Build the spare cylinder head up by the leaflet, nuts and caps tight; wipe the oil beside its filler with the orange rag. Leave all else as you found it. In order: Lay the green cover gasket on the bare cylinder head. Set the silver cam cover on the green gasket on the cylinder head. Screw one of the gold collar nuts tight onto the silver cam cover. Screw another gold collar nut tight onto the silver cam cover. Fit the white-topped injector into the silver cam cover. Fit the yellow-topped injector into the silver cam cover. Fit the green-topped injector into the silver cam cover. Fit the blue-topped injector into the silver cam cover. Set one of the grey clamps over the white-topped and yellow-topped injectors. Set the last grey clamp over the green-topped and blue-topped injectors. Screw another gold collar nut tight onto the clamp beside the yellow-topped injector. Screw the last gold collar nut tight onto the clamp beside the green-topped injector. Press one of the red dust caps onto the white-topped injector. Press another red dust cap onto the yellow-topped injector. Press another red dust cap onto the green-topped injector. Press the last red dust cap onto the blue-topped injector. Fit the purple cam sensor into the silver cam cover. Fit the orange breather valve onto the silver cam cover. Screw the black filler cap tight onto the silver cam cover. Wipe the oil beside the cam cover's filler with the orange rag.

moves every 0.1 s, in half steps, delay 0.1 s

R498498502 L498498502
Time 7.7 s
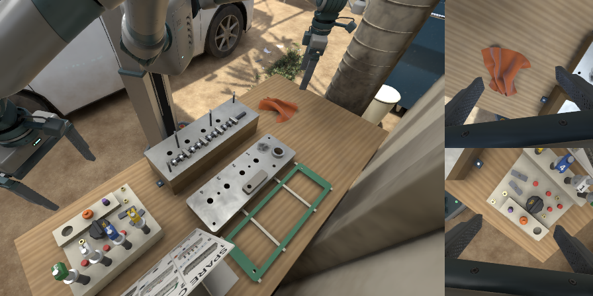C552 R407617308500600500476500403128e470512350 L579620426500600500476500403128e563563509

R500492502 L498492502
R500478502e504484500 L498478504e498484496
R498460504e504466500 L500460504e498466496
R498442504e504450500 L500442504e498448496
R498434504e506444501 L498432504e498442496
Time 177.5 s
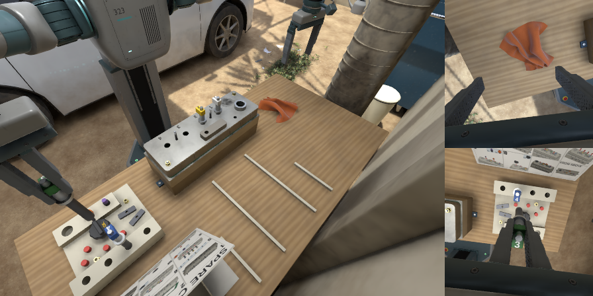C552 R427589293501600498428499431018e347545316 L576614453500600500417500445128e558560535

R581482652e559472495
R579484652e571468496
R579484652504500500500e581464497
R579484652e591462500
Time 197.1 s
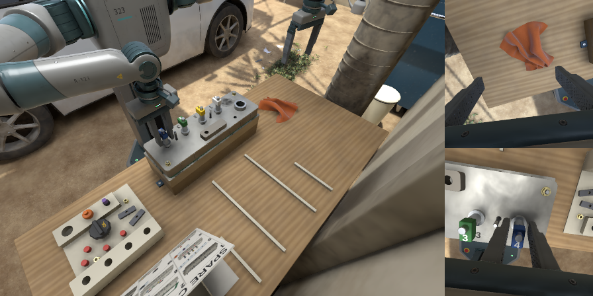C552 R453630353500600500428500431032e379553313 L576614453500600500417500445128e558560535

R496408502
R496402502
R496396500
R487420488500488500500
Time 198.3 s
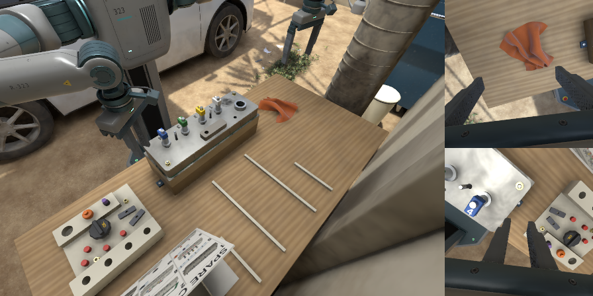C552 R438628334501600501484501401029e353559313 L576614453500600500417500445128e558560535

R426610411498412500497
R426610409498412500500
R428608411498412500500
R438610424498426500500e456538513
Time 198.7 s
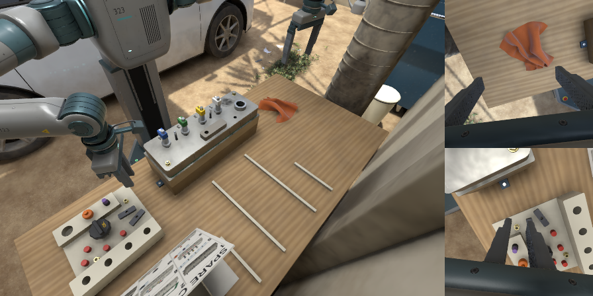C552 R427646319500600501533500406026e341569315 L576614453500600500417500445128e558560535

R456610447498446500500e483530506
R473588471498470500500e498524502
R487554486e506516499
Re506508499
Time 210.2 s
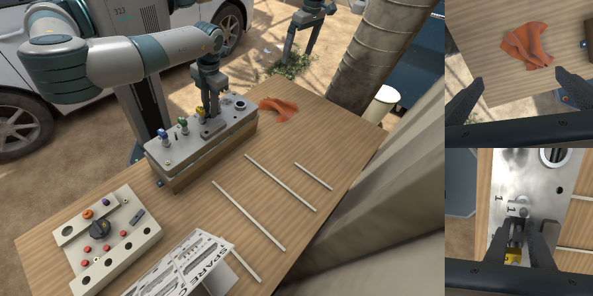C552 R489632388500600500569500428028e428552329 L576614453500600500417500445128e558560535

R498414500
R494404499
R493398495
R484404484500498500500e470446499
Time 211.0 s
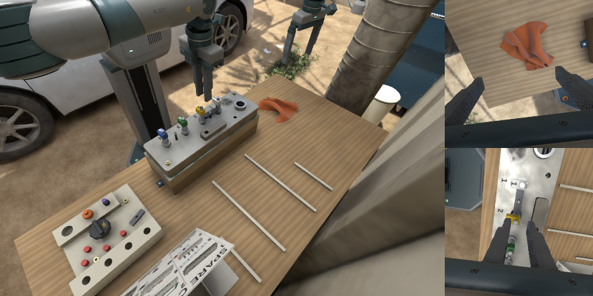C552 R481609377501600500572499431028e413540324 L576614453500600500417500445128e558560535

R397518367500488500500
R397520367500488500500e354536453
R397520367500488502500e355532463
R397518367500486502500
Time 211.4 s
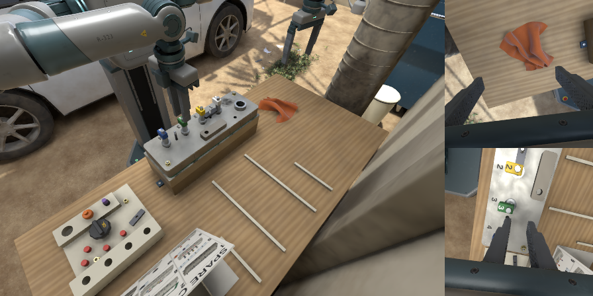C552 R465612355501600500577500436028e389546315 L576614453500600500417500445128e558560535

R397518365498486502500
R397520365498488500500
R397520365498488500500
R397520365500488500500e379532504
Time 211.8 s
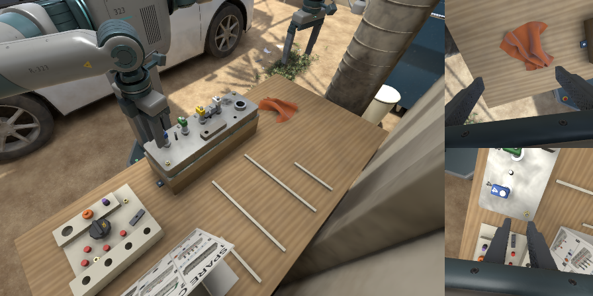C552 R449615332501600500581499442028e366552313 L576614453500600500417500445128e558560535

R400522370500488500500e392526510
R407528378498488502500
R421542398498490502500
R439560422498492502500
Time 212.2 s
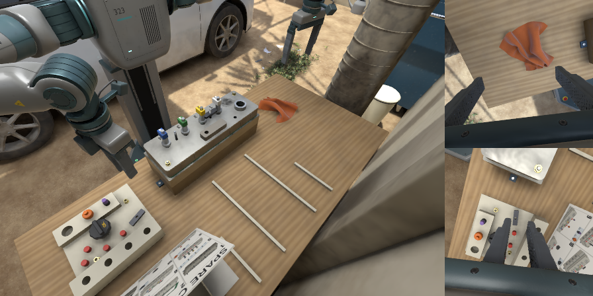C552 R434620312500600500585500447028e349557314 L576614453500600500417500445128e558560535

R459582451
R477598473498498500500
R489610489
R496614496e506538497
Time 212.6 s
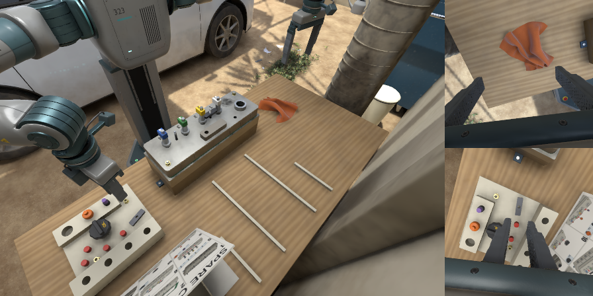C552 R429635305500600500586500449028e344564314 L576614453500600500417500445128e558560535

R498618500
R500618502
R498620502
R500610502
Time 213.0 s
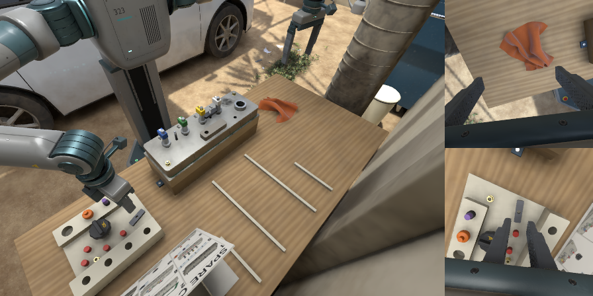C552 R429654305500600500586500449028e346571314 L576614453500600500417500445128e558560535

R498578502
hold
hold
hold
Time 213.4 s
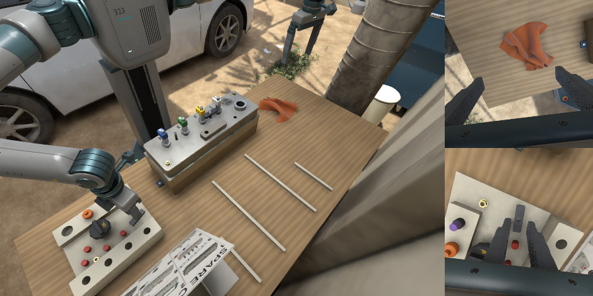C552 R429664305500600500586500449028e347575314 L576614453500600500417500445128e558560535

hold
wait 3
R502498502
hold
hold
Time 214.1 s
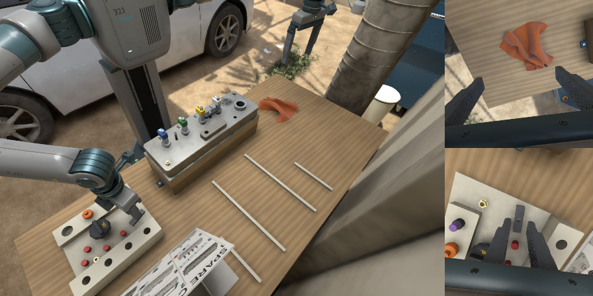C552 R429664305500600499586500449028e347575314 L576614453500600500417500445128e558560535

hold
R498502502
R496518502
R496536502
R496544502
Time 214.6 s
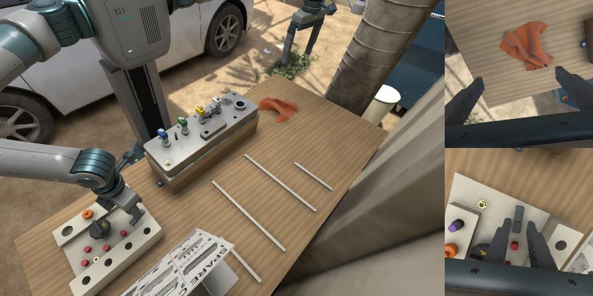C552 R429666305500600499586500449028e347576314 L576614453500600500417500445128e558560535

R496540502
R498532500
R498526500
R498518502
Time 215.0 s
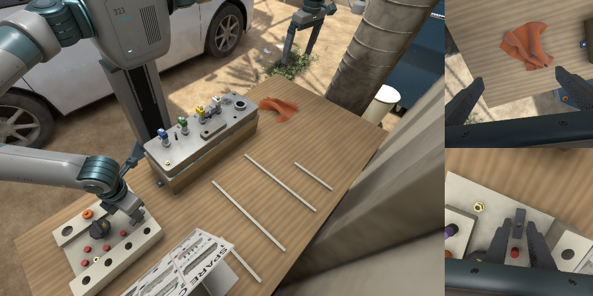C552 R429672305500600500586500449028e348579314 L576614453500600500417500445128e558560535

Re506500499
hold
R500498502500500500472
hold
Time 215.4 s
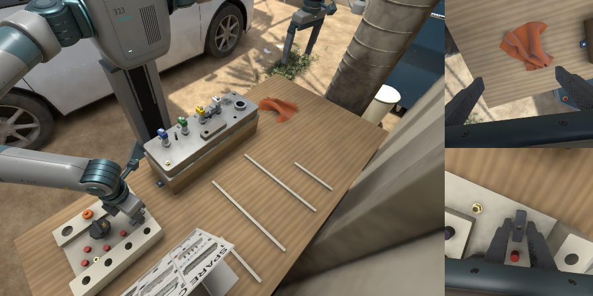C552 R429674305500600499586500449023e349579314 L576614453500600500417500445128e558560535

hold
hold
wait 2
R498466500
R498432500
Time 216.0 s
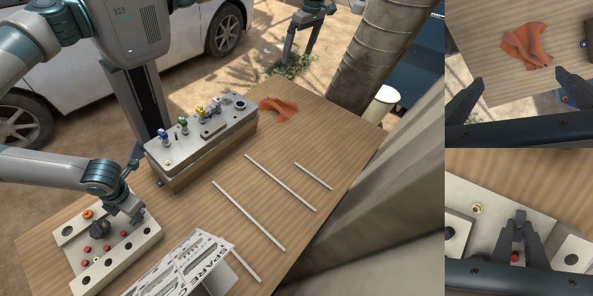C552 R429674305500600500586500449017e349579314 L576614453500600500417500445128e558560535

R500400500
R498388502
R498384502e492452499
R498384502502500500500
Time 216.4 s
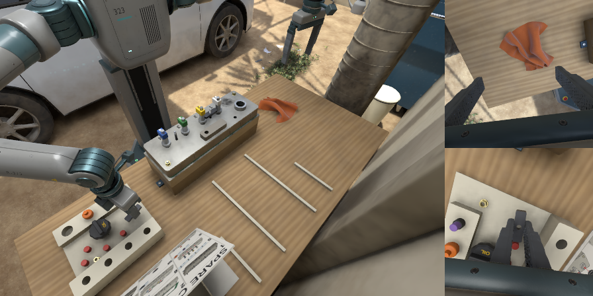C552 R429659305500600499586499449017e346572314 L576614453500600500417500445128e558560535

R498384500
R499386506
R511394523500494500500
R524402549500488500500
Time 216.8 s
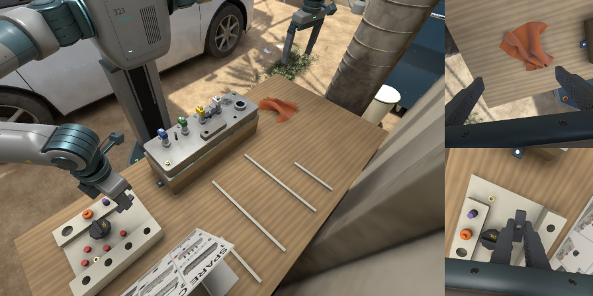C552 R429641305500600500586500449017e344565314 L576614453500600500417500445128e558560535

R545414580500478500500e547462491
R558424603500472500500e566458490
R569430619500468500500e582456489
R570434625500466500500
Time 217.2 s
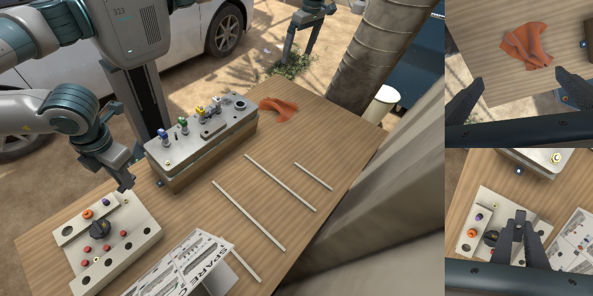C552 R436627318501600500591499459017e353559313 L576614453500600500417500445128e558560535

R570434629502466500500
R570434629502466500500
R570434627502466500500
R568436625500466500500e622448510
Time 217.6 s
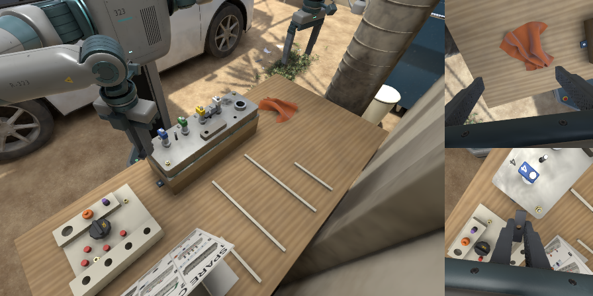C552 R448616339500600500597500478017e369552313 L576614453500600500417500445128e558561535

R563448616500468500500e613454513
R554470603502472500500e605466516
R536514573502480500500
R519550541
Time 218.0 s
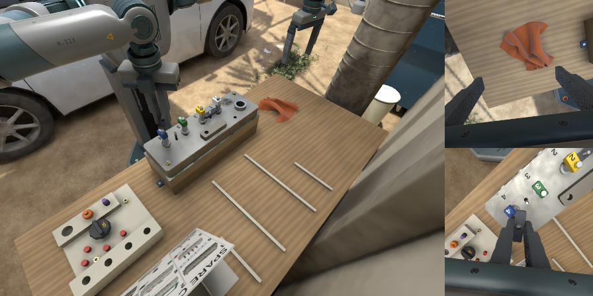C552 R458609357500600499600500495017e386545315 L576614453500600500417500445128e558560535

R506554517
R500534504
hold
hold
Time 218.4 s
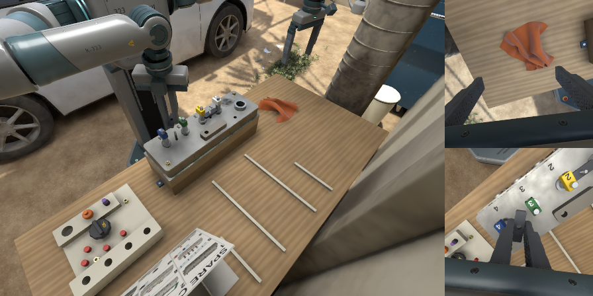C552 R460616361500600500600500498017e389549315 L576614453500600500417500445128e558560535

hold
hold
hold
hold
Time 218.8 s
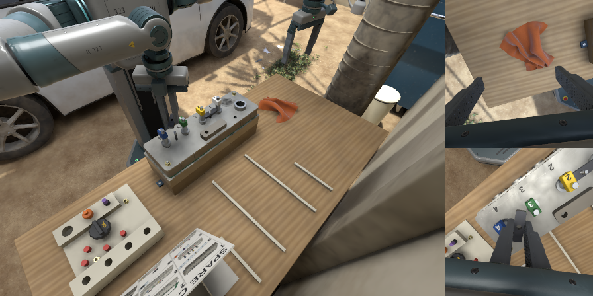C552 R460617361500600500600500498017e389549315 L576614453500600500417500445128e558560535

R494500499
hold
hold
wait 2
R500512498
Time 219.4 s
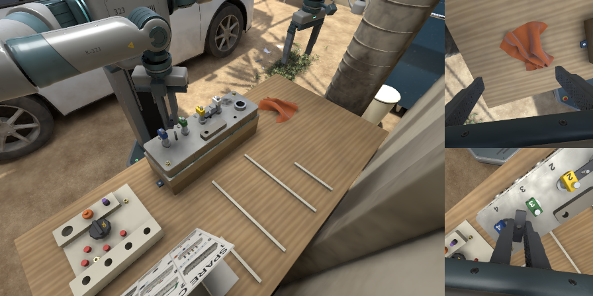C552 R460617361500600500600500498017e389550314 L576614453500600500417500445128e558560535

R500524498
R502536498
R500538498500500498500
R500538500
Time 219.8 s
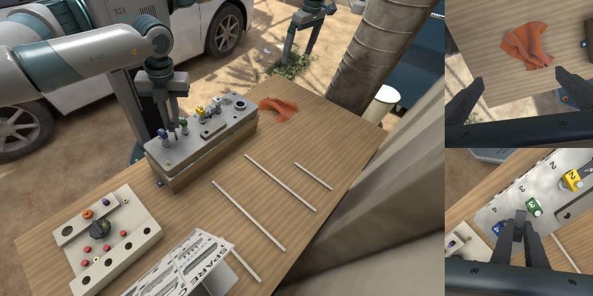C552 R461622360500600500600500498017e389553314 L576614453500600500417500445128e558560535

R498534500
R498528502
R496522500
R496520502
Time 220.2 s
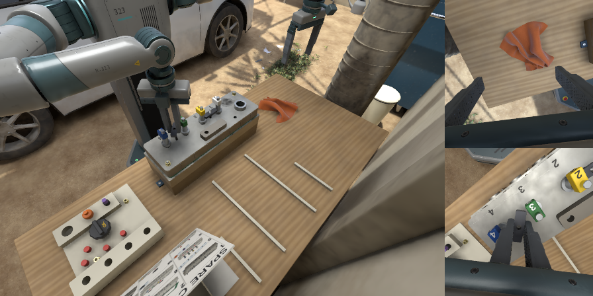C552 R461627360500600500600500498017e389556314 L576614453500600500417500445128e558560535

R498516500
R498512500
hold
hold
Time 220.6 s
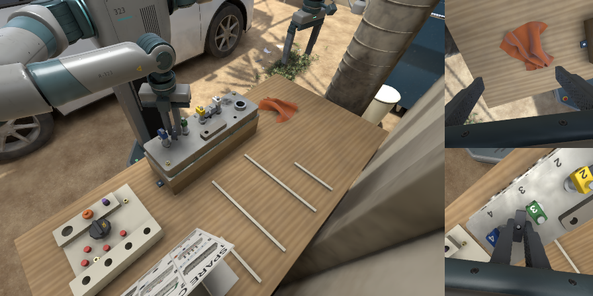C552 R461629360500600500600500498017e389558313 L576614453500600500417500445128e558560535

hold
hold
R498500500500522500500e506494503
R498502500500544500500
R498504500498562500500
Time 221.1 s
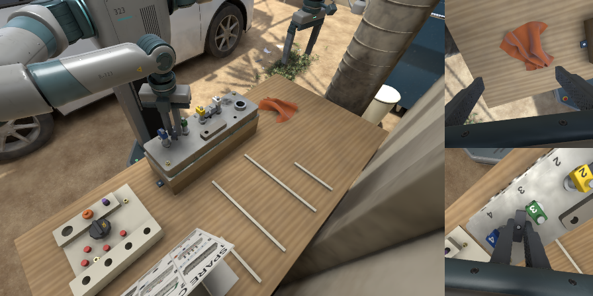C552 R461630360500600500599500489017e390557313 L576614453500600500417500445128e558560535

R498506500498566500500
R498506500500568500500
R498506500500568500500
R498506500500570498500
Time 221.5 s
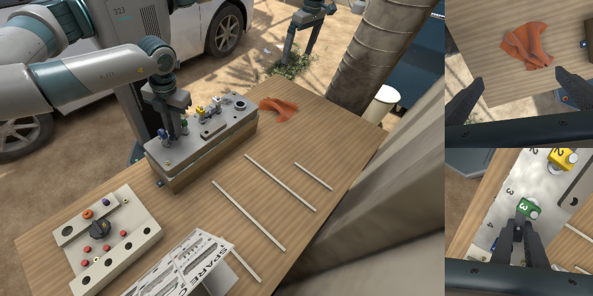C552 R461631360500600500588500453017e390557313 L576614453500600500417500445128e558560535

R498508500500566498500e504498502
R498510500500548498500
R498510500500526500500
R498508500
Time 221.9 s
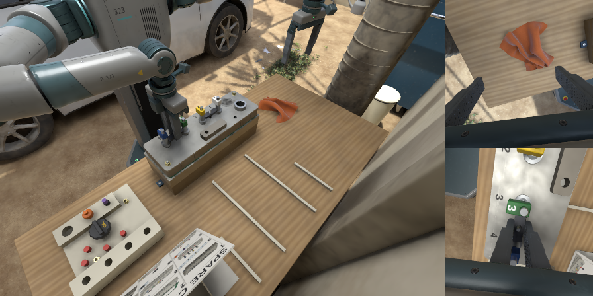C552 R461633360501600500570500429017e390557313 L576614453500600500417500445128e558560535

hold
hold
hold
R498498500
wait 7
R498498500500500500511
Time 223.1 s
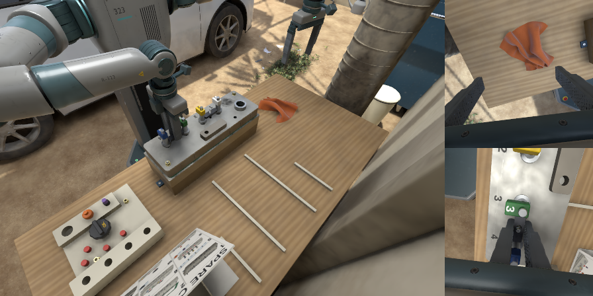C552 R461633360500600500569500428017e390557313 L576614453500600500417500445128e558560535

hold
hold
hold
R496492502
R496468502
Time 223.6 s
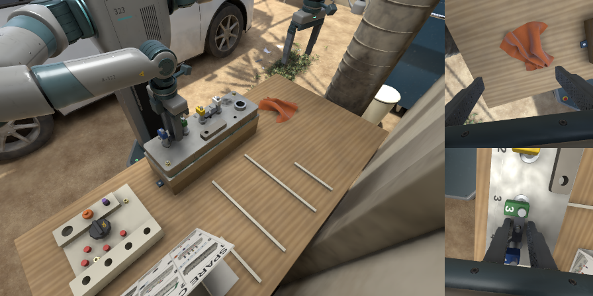C552 R461633360500600500569500428028e390557314 L576614453500600500417500445128e558560535

R496440500
R498418500
R498408502
R498398502
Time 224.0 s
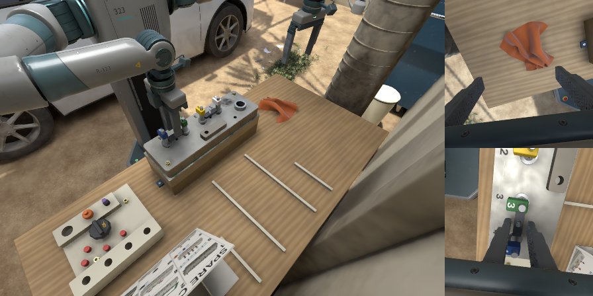C552 R461624360500600500569500428028e389551314 L576614453500600500417500445128e558560535

R494398497500502500500e491442511
R480418486500506500500
R461454469500512500500
R438506448500522500500
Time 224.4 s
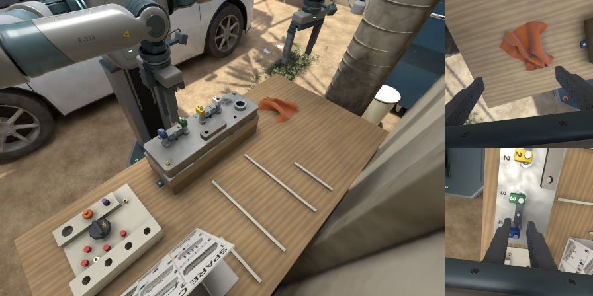C552 R459609359500600500568500427028e385544315 L576614453500600500417500445128e558560535

R418550428500528500500
R403580416500534500500
R398590412500534500500e368566491
R398592412500536500500e371558501
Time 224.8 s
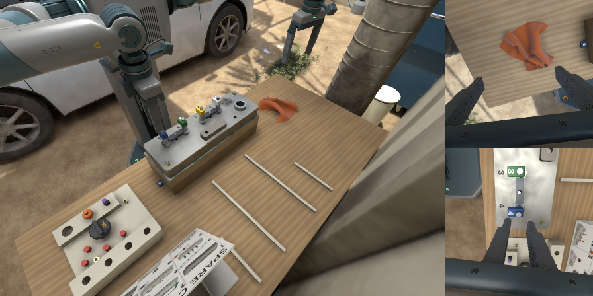C552 R447616347501600500556500417028e366552313 L576614453500600500417500445128e558560535

R398592412500536500497
R397592414500536500500
R399594414500536500500
R407594419498536500500
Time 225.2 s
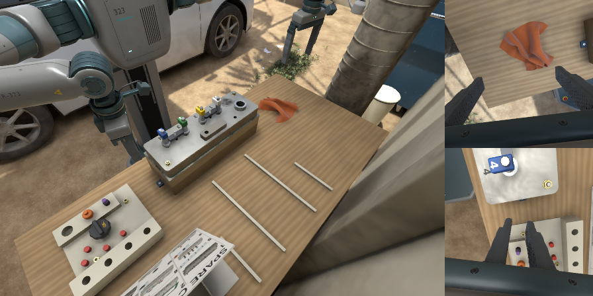C552 R431631333501600501538500408025e345561314 L576614453500600500417500445128e558560535

R418598428498532500500
R436600446498524502500
R456604463e471534509
R476610481e496534502
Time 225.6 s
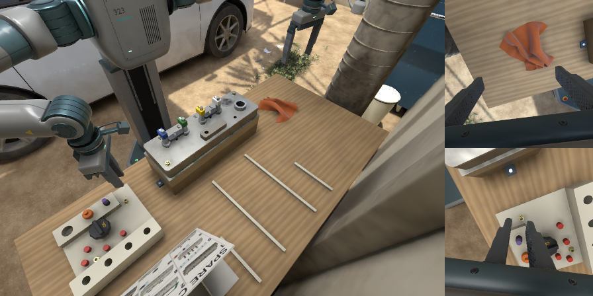C552 R418648321501600500522500402025e334569318 L576614453500600500417500445128e558560535

R489604493e508532497
R496574500
hold
hold
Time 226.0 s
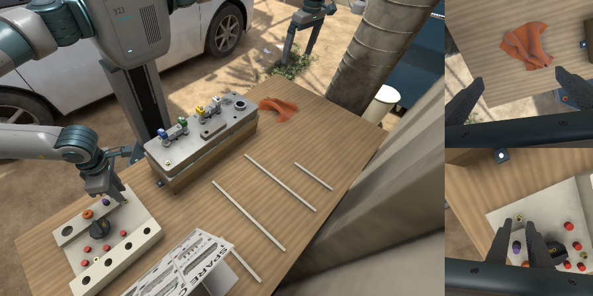C552 R416663319500600500521500402025e335573317 L576614453500600500417500445128e558560535

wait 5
R500498502
hold
hold
R500498502
